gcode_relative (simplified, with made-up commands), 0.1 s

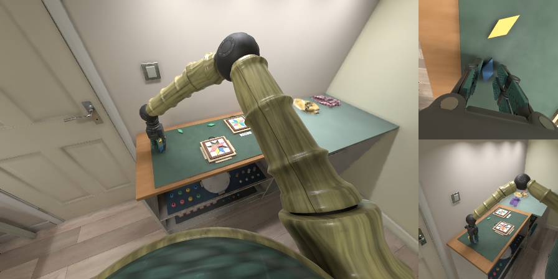R 753 193 46, 0 0 -100, 4 -100 0, 33. Base. Camera 133 -12 642, 73 -10 -68, -14 -99 0

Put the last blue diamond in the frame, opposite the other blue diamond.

G91 G1 X0.1 Y0.0 Z-2.5
